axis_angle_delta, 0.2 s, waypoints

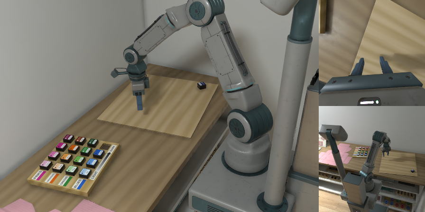R 542 -68 87, 1 0 -100, 61 -79 0, 46. Base. Camera -219 945 877, 46 -70 -54, -85 -52 -5

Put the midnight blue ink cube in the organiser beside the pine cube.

position: -3.5 -11.5 0.0; rotation: 0.00 0.01 -1.00 24.4
base: 0.0 0.0 0.0
